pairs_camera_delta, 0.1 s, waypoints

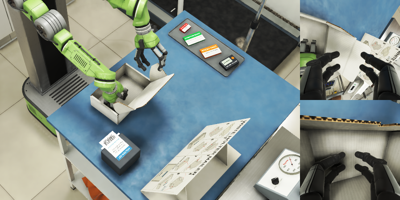R -144 -2 1837, 13 32 94, 59 -79 19, 23, tips 18 -19 145, 18 20 146, -18 20 146, -18 -20 146. L 14 -137 1633, 24 81 53, 88 5 -47, 51, tips 19 34 147, 18 -34 146, -18 -33 146, -18 34 146. Base. Camera 1581, 7 -53 -84

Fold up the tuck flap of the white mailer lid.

R: position x=-6 y=+5 z=+17 rotation rx=+1.2 ry=-0.2 rz=+0.3 grip=+14 thumb thumb_x=+0 thumb_y=-15 thumb_z=+4 index index_x=+0 index_y=+0 index_z=+0 middle middle_x=+0 middle_y=-1 middle_z=-1 ring ring_x=+0 ring_y=-20 ring_z=+5 | L: position x=+9 y=-1 z=-11 rotation rx=+6.5 ry=+8.7 rz=+3.1 grip=-1 index index_x=+0 index_y=+0 index_z=+0 middle middle_x=+0 middle_y=+0 middle_z=+0 ring ring_x=+0 ring_y=+0 ring_z=+0 | base forward=+0 left=+0 turn_left=+0.0
